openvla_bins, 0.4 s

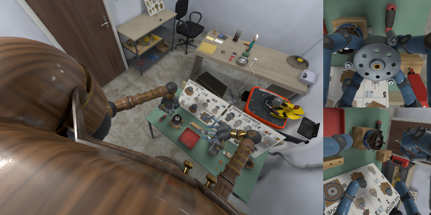R 316 154 876, -69 -4 73, -3 -100 -9, 116, tips 0 -68 179, 67 0 179, 0 68 179, -67 0 179. L 65 8 1029, 1 48 88, -100 7 -3, 75, tips 0 49 177, 48 -1 178, -1 -46 178, -46 6 176. Base. Camera 1138, 0 -48 -88

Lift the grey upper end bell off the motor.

128 128 128 128 128 128 152 128 128 128 128 128 128 128 128 128 128 128 128 63 95 146 128 128 128 79 128 128 128 128 128 128 128 128 128 128 127 128 128 128 128
